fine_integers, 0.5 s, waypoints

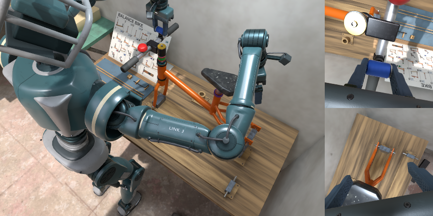R 427 -509 486, 17 -26 -95, -84 -55 1, 110. L 522 -36 458, 6 0 -100, 3 100 0, 41. Base. Camera -185 -549 1106, 47 33 -82, 58 -81 0
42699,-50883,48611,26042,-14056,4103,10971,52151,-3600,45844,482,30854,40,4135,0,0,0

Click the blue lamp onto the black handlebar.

42807,-50881,48605,26051,-14163,4078,10971,52158,-3591,46217,330,30911,-9,3146,-25,11,0
